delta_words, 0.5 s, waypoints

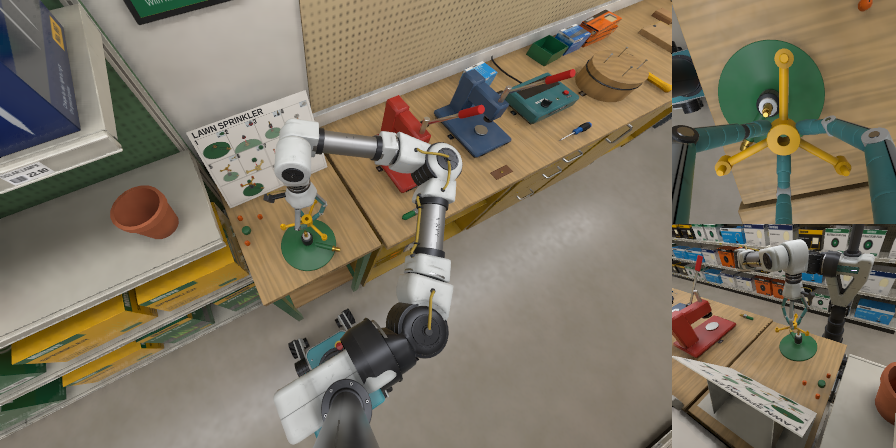R -93 753 365, 0 100 1, 25 -1 97, 28, tips 0 -21 198, 17 10 199, -17 10 198. Camera 908, 0 91 42, 100 0 0

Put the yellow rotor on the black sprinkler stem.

R left 8 down 10 near 25 tipnear 1 ccw 1 close 14t500511497i484490494m516491494
